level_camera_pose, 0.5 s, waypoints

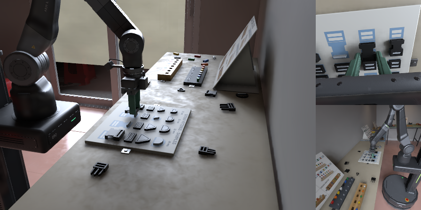R -81 418 902, 0 100 0, 26 0 96, 32. Base. Camera 457, 0 41 91, 100 0 0
R480605476500600500526500596032 B500500500

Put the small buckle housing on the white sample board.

R480606476500600500526500596021
